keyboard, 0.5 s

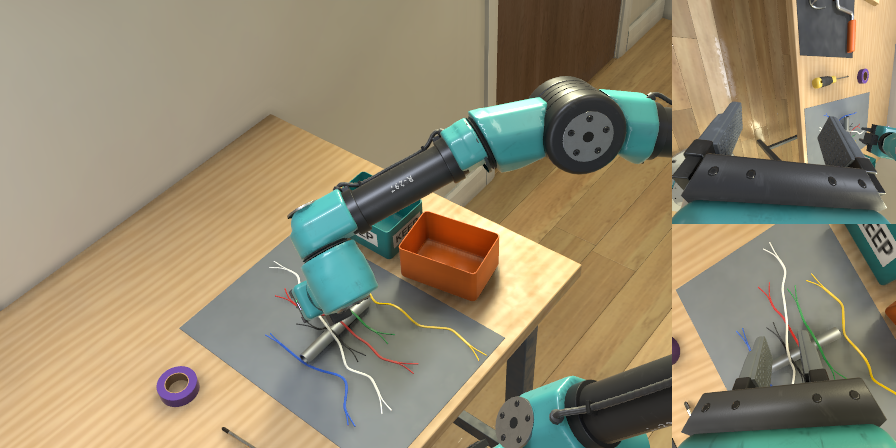R -142 997 860, -27 81 53, 88 -1 47, 34. L 47 912 453, -65 76 5, -45 -44 77, 94. Camera 1879, -8 70 71, 99 11 0

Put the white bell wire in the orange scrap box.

R> a6 f27 w8 x18
